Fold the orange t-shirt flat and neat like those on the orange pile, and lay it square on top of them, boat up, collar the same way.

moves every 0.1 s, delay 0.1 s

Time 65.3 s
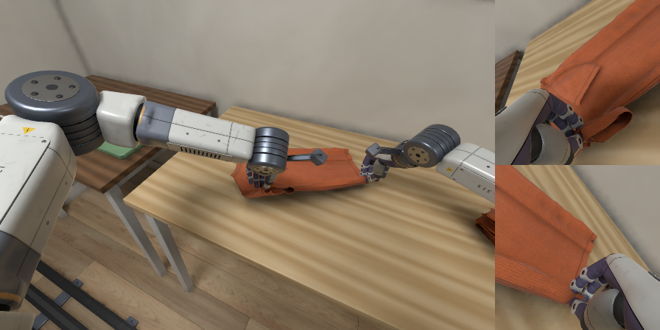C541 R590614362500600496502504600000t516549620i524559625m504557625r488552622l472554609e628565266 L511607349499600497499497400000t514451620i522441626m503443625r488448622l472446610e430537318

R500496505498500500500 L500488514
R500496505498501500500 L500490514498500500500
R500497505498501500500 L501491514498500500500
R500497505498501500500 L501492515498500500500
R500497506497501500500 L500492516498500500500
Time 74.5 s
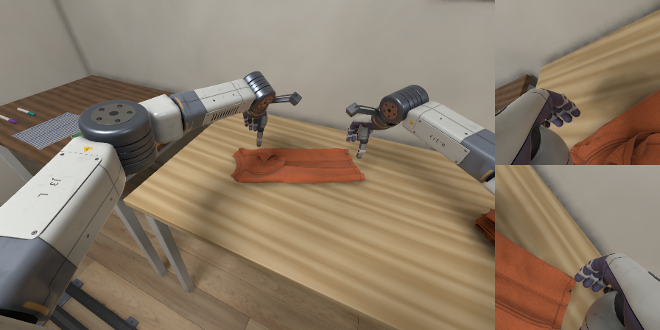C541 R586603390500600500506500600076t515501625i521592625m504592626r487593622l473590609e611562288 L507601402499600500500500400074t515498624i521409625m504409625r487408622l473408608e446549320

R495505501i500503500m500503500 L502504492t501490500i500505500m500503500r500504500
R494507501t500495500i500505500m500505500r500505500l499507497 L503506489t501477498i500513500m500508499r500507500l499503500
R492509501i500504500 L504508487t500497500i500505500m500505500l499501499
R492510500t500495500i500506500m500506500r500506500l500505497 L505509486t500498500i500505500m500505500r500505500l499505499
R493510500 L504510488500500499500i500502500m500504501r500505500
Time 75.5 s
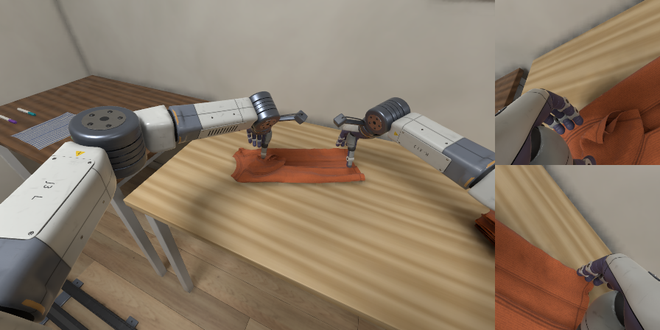C541 R580612391499600500506500600096t515490624i521603625m504604626r487604622l472602604e609565289 L511609391500600500499500400043t515481624i521425626m504423625r488422622l473421609e441552320

R497510500 L501513496t500491498i500505499m500502499e500503500
R498509500 L501512497t501479495i500511497m500505498e501504501
R499508500 L501510498t500497500i500502500m500501500
R499506500 L501507499t499507502i500496501
L501504500t499512503
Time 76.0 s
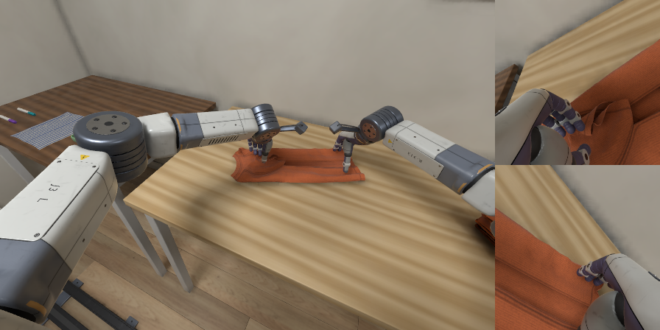C541 R578617391499600500506500600096t515489623i521603625m504604626r487604622l472602603e608568289 L511616389500600500499500400022t516468622i521434624m504429624r488427622l472425609e441554320

hold
L500500500i500499500
hold
hold
R501502500 L500502500
R501503500 L500504499
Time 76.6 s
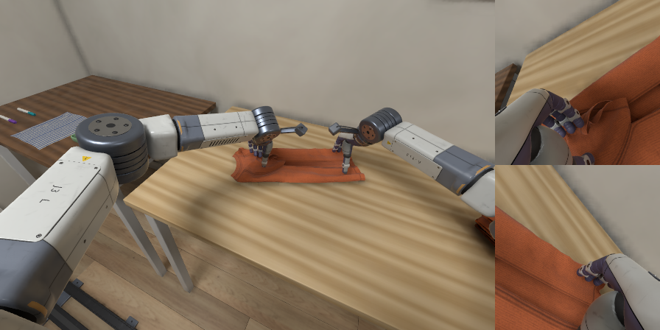C541 R578618391499600500506500600096t515489623i521603625m504604626r487604622l472602603e608568289 L512617390500600500499500400035t515478625i521428625m504428625r488427622l472425609e441554320

R500504500 L500505499
R500504500 L500504500
R500505500 L500504500
R500504500501500499500 L501504499
R500504500 L501504499
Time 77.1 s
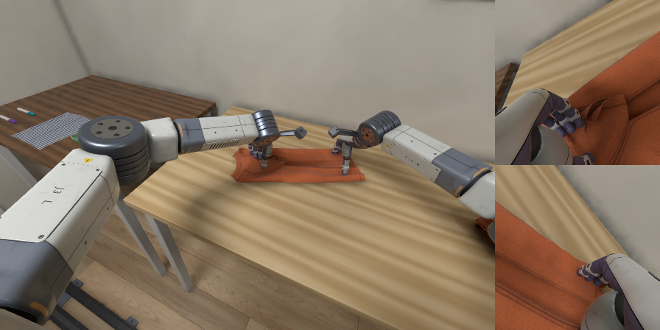C541 R578620391500600500506500600096t515489623i521603625m504604626r487604622l472602603e608569289 L512619389500600500500500400035t515478625i521428625m504428625r488427622l472425609e441556320

R500504499 L501504500
L500503500
R500501500
hold
hold
hold
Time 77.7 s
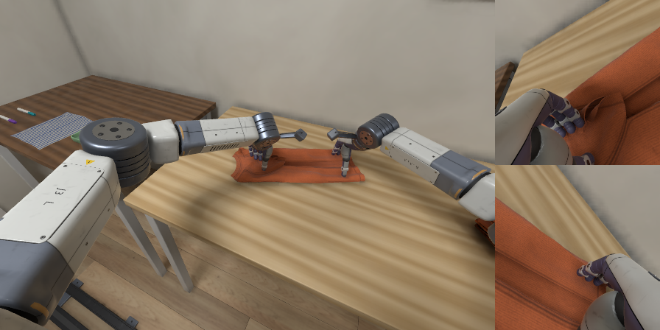C541 R578621391500600501506499600096t515489623i521603625m504604626r487604622l472602603e608569289 L512620389500600500499500400035t515478625i521428625m504428625r488427622l472425609e442556320

hold
L500501500
R500501500
L500502500
R500502500
R500502500 L500502500
R500502500 Lt500503500i500498500m500497500r500498500l500498500
L500502501i500497500
Rt501500500 L501501502t500505500i500495500m500495500r500496500l500496500
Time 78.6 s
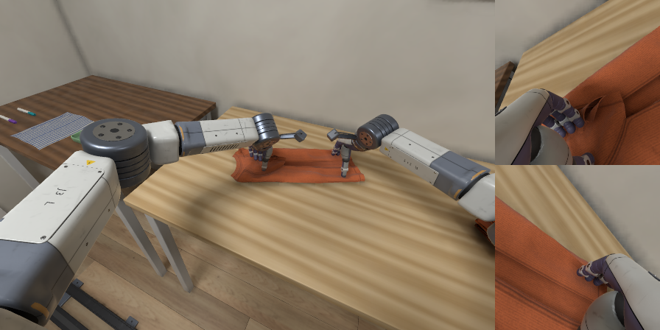C541 R578622391500600501506499600096t514489623i521603625m504604626r487604622l472602603e608570289 L512621389500600500499500400036t515478625i521428625m504428625r488427622l472425609e442557321

R500502500 L501501503t500505500i500494500r500496500
L500502504t500507499i500492500m500494500r500494500l500495500
Rm501500499 L500502504t501507499i500493500r500495500
L500501504t501508500i500491500m500493501r500494500l500495500
Ri500502499 L500501504t501507500m500494500r500497500
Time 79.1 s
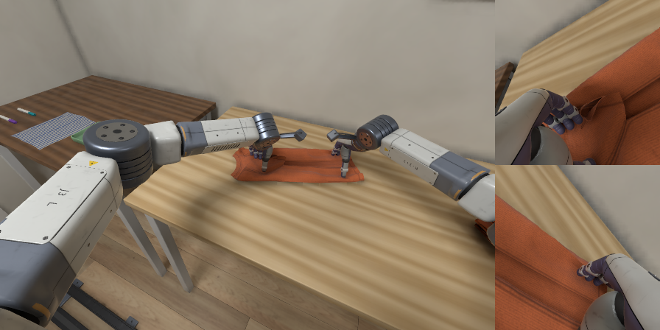C541 R578622391500600501506499600096t515489623i521603625m504605625r487604622l472602603e608570289 L512621391500600500499500400052t515487624i521420625m504420625r488420622l472418609e443557321

Rt500501500m500499500 L499501504t500507500i501491500m500492500r500496500l500496500
L500501503t500506500l500497500
R500502501m500499501 L500501503t500507500i500493500m500492500r500495500l501498500
Ri499504499 L500501503l501499500
R500501500i499505498 L500502503t500507500i500495500m500493500r500495500l501497500
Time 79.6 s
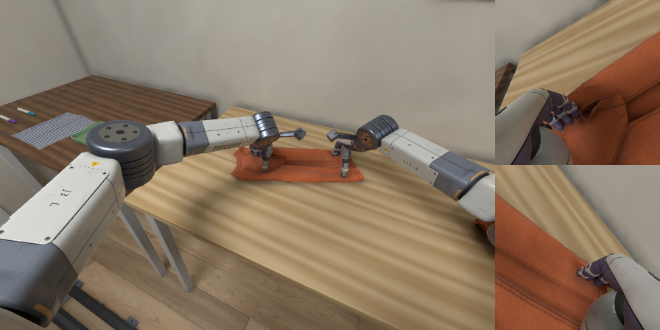C541 R578622391500600501506499600096t515489623i521601626m504604625r487604622l472602603e608570289 L512621392500600500499500400070t515495624i521409625m504411625r487414622l473413609e444558321

L500502504t500505500i500501500
L501501504t500507500i500501500m500494500r500495500l500496499
Ri501505498 L501501503r500497500l499496499
L500502503t500506499i500498500m500493500r500495500l499494498
Rt501503500 L500502503r500497500
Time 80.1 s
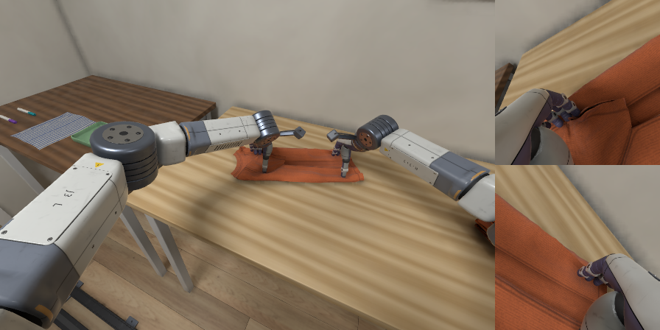C541 R578622391500600501506499600096t515490623i520603625m504605625r487604622l472602603e608570289 L512622394500600500500500400081t515502624i521408625m504405625r487408622l473408608e445558320

Rt501504500 L500501503t500505499i500495500m500495500r500495500l500496498
Ri500505498 L500501503t500503500
R500502501 L500502504t500504500i500495500m501496500r500495500l500496498
L500502504m501498500
L500501503t500504499i500494500m500496500r500495500l499493497
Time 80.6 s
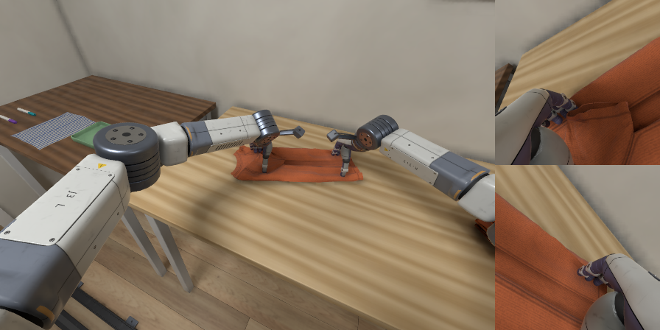C541 R578622391500600501506499600096t516493623i521604625m504604625r487604622l472602603e608570289 L512622396500600500499500400093t515509623i521402625m504399625r487401622l473404607e446559320

Ri501505498 L500501503
Rt499501501 L500502503i499496499
Lt500501500
Ri500504498 Lt500499500
Ri500501500 Lt500498500
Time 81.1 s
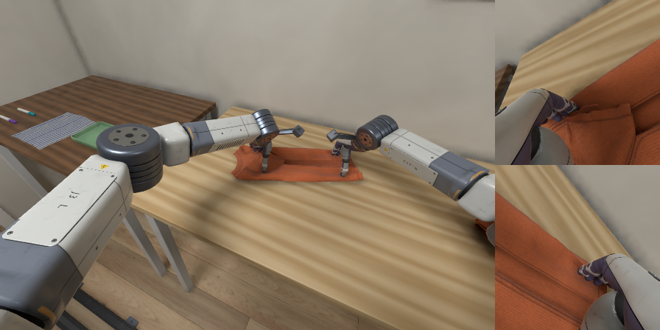C541 R578622391500600501506499600096t516493624i521605624m504604625r487604622l472602603e608570289 L512622397500600500499500400096t515511623i521399626m504397625r487397622l472399604e447559320

Ri500499500 L500502501t500496501
Lt500495502m500499501
Lt500494502i501496499m500500501
Lt500495501
hold
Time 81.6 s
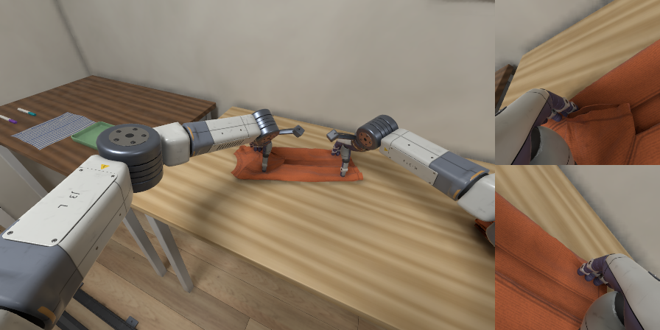C541 R578622391500600501506499600096t516494624i521604624m504604625r487604622l472602603e608570289 L512622397500600500499500400095t515506624i521397625m504397626r487397622l472399604e447559321

L500502501i500500499
Li500502500m500501499
hold
R500502499499500500500 L500502500
R500501498 L500502498
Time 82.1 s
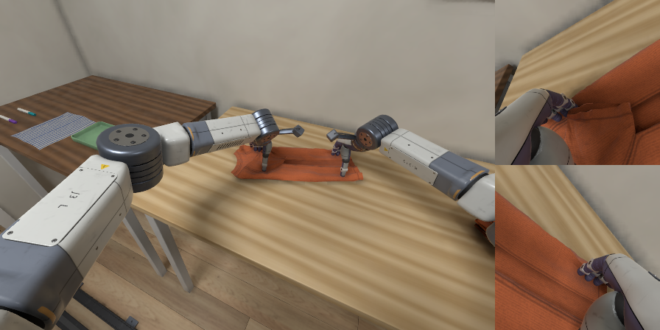C541 R578622391500600501506499600096t516494624i521604624m504605625r487604622l472602603e608570289 L512622397500600500499500400093t515506624i521398625m504397625r487397622l472399604e447559320

R499502496499500501500 L499502495500500501500m500501500
R499502495499499501500 L498502493
R498502493m500498501 L498502491500499500500
R498502492499499500500 L497502490m499501501
R498502492499499500500m500497501 L497502490t501500500m499502501
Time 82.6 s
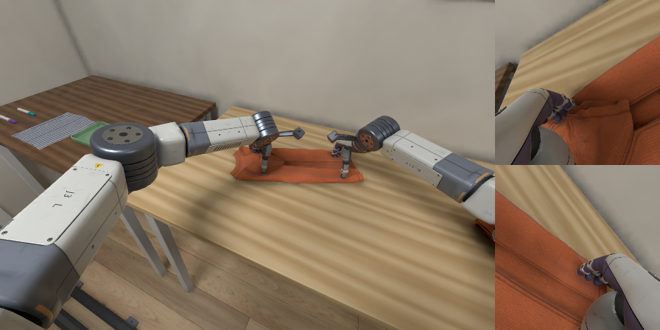C541 R578622388500600500505500600096t515494624i521604624m504606625r487604622l472602603e610570287 L511622393500600500500500400091t515503624i521398625m504397625r487397622l472399604e444559321

R498502492499499500500 L497502490500499500500
R498502492499499500500 L497502489
R497502492499499500500m500496500 L498502489500499500500t500501500
R497502491499499500500 L497502490m500501500
R498502491499498500500 L497502490500499501500
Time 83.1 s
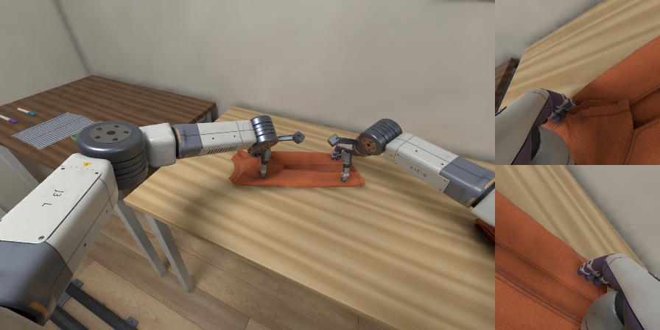C541 R576622383500600500503500600095t515494624i521604624m504604625r487604622l472602603e613570285 L510622387500600500502500400090t516503625i521398625m503398625r487397622l472399604e439558320

R498502492t501500500 L497502490m501501500
R498502493 L498502490500499500500
R498502494 L498502492
R499502495499499500500m501498501 L498502494500499500500
R499502497
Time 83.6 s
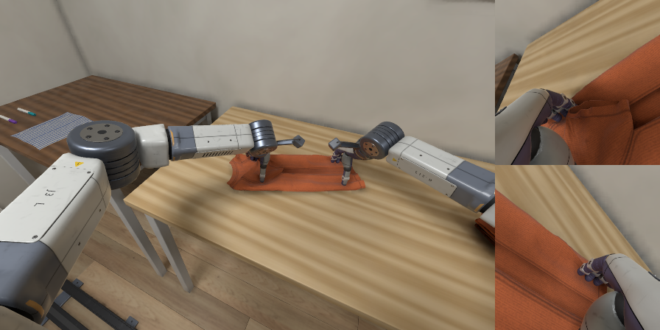C541 R576622380500600500502500600095t516494624i521604624m504604625r487604622l472602603e615570283 L509622383500600500503500400090t516503625i521398625m504398625r487397622l472399604e436558320

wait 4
Rt499500499
Lm499500500
hold
Rt500497500
Rt500496500
Rt500496500m500498500
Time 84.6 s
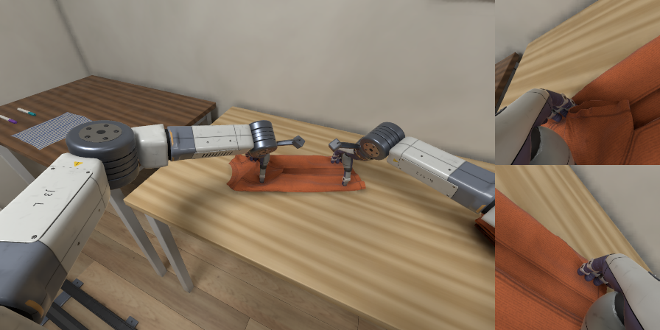C541 R575622380500600500501500600096t515494623i521604624m504604625r487604622l472602603e615570283 L509622382500600500504500400090t516503625i521398625m504398625r487397622l472399604e436558320

hold
hold
Lt499500500
hold
hold
hold
hold
hold
Lm500501500
hold
hold
Rm501498501
hold
Lm501500500
hold
hold
hold
hold
hold
Lm499500500
Rm500499500
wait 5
Lt500501500
hold
R499502499500500501500 L499502498
R499502498 L499502496
R499501496500499500500 L499502494
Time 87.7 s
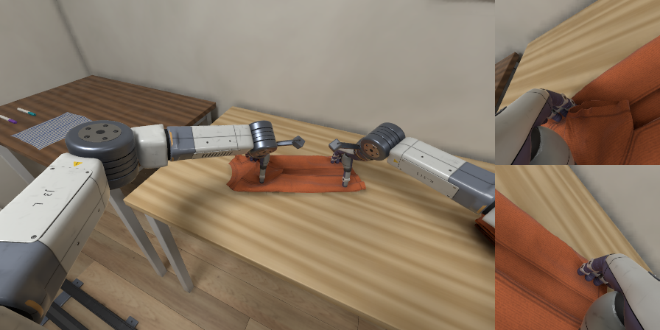C541 R575622379500600500501500600096t515490623i521604624m504605625r487604622l472602603e616570282 L508622381500600500504500400091t516503625i521398625m504398625r487397622l472399604e435557320

R498502495499499500500 L498501494500499500500
R498502494499499500500 L498501493
R498501493 L498502491500499501500
R498502492499499500500m501498501 L497502490
R498502492 L497501489500499500500m501501501
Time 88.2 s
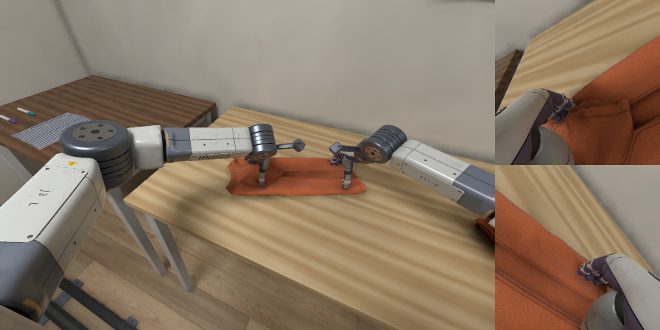C541 R574622376500600500500500600096t515490623i521604624m504605625r487604622l472602603e617570280 L508622377500600500505500400091t516504625i521398625m504398625r487397622l472399604e433557320

R497502491500498500500 L497501488
R497502490 L497502488500499500500
R497502490499499501500m500497500 L497502488500498500500
R497501491499499501500 L497502487
R497501491499498500500m500496500 L497502488500499500500m499502500
